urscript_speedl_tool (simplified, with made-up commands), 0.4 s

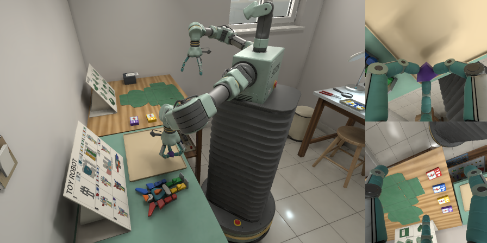R 73 438 1330, 0 100 0, -55 0 -83, 142, tips 0 -82 147, 71 41 147, -71 41 147. L -65 690 778, -1 100 0, -27 0 96, 28, tips 0 23 132, 19 -11 132, -19 -10 132. Base. Camera 748, -1 54 84, 100 1 0

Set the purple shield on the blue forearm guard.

right: speedl(in_tool([0.000, 0.000, 0.000, 0.00, 0.00, 0.00]), a=5)
right: rq_move(0)
right: set_thumb([0.000, 0.000, 0.000])
right: set_index([0.000, 0.000, 0.000])
right: set_middle([0.000, 0.000, 0.000])
left: speedl(in_tool([0.093, -0.090, -0.009, 0.00, 0.02, -1.34]), a=5)
left: rq_move(231)
left: set_thumb([0.000, 0.000, 0.000])
left: set_index([0.000, 0.000, 0.000])
left: set_middle([0.000, 0.000, 0.000])
set_base([0.000, 0.000, 0.000])
